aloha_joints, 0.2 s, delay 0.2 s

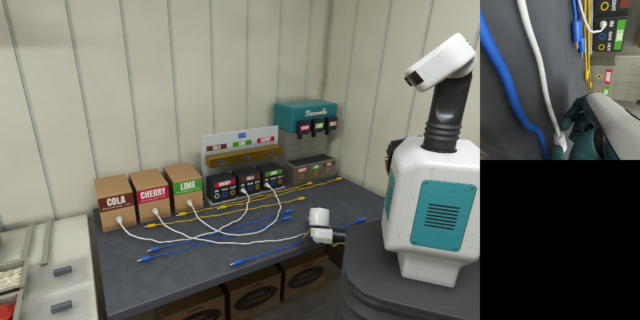R joints -18 17 105 -41 -91 35, 224 -464 4, -53 -50 -69, 70 -72 -1, 12, tips 18 28 106, 17 66 108, 7 43 74, -10 41 66, -22 39 60. Torso joints 390. Base. Camera 190 744 753, 31 -88 -35, -94 -34 0
[-0.312, 0.290, 1.829, -0.707, -1.590, 0.615, 0.12, 0.018, 0.028, 0.106, 0.017, 0.066, 0.108, 0.007, 0.043, 0.074, -0.010, 0.041, 0.066, -0.022, 0.039, 0.060, 0.390, 0.000, 0.000, 0.000]

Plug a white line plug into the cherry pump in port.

[-0.312, 0.288, 1.829, -0.709, -1.589, 0.616, 0.08, 0.018, 0.033, 0.106, 0.018, 0.061, 0.108, 0.006, 0.043, 0.074, -0.010, 0.041, 0.065, -0.021, 0.039, 0.060, 0.390, 0.000, 0.000, 0.000]
